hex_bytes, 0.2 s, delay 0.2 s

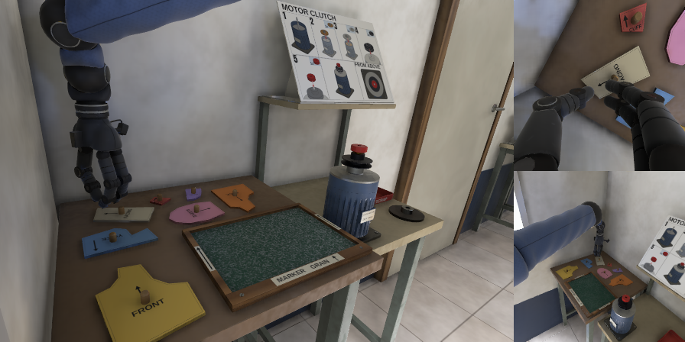R -333 283 590, 0 100 0, 91 0 -42, 17, tips 0 -21 177, 15 19 178, -15 19 178. Camera 337, 2 32 95, 100 -6 0

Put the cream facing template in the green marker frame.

8488A7804800800800E21800800800800800800800800800
